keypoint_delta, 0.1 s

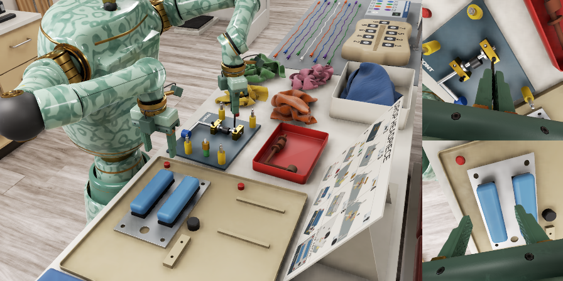R -166 596 826, 1 100 0, 90 0 -44, 64. L 36 614 1044, 0 100 2, 25 2 -97, 4. Base. Camera 737, -3 57 82, 100 6 0

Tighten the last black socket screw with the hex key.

R500500500 L494496504506501505494501490 B500500500
